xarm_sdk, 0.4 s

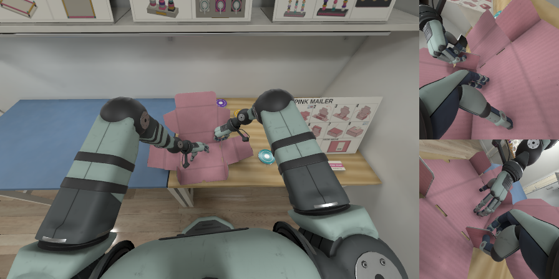R 539 -107 61, 11 0 -99, 1 100 0, 0, tips 13 30 91, 16 41 92, 6 38 53, -8 36 47. L 485 8 12, 2 -3 -100, -44 90 -3, 81, tips 13 11 103, 17 -89 104, 3 -92 105, -10 -90 102. Base. Head -6 55. Camera 123 -7 676, 57 -6 -82, -10 -99 0
right.set_servo_cartesian([539.1, -106.8, 60.8, 179.9, 6.5, 179.1])
right.set_gripper_position(0)
right.move_thumb(13.5, 29.9, 90.7)
right.move_index(16.4, 40.7, 91.6)
right.move_middle(5.6, 37.5, 52.6)
right.move_ring(-8.4, 35.7, 47.2)
left.set_servo_cartesian([485.4, 8.1, 12.2, -178.1, 0.4, -153.9])
left.set_gripper_position(850)
left.move_thumb(12.7, 10.8, 103.2)
left.move_index(17.4, -88.8, 104.3)
left.move_middle(2.9, -91.9, 105.0)
left.move_ring(-10.3, -90.3, 101.9)
base.move(0.0, 0.0, 0.0)
head.move(-5.9, 55.1)

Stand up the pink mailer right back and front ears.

right.set_servo_cartesian([544.2, -107.1, 63.4, 179.8, 5.9, 179.1])
right.move_thumb(18.0, 52.4, 73.8)
right.move_index(21.2, 21.9, 71.9)
right.move_middle(5.5, 37.5, 52.6)
right.move_ring(-8.4, 35.8, 47.2)
left.set_servo_cartesian([484.3, 9.4, -0.5, -179.4, 0.0, -153.9])
left.set_gripper_position(776)
left.move_thumb(12.7, 5.1, 105.0)
left.move_index(17.4, -88.8, 104.5)
left.move_middle(1.9, -90.5, 105.9)
left.move_ring(-10.2, -89.6, 101.9)
base.move(0.1, 0.1, 0.0)
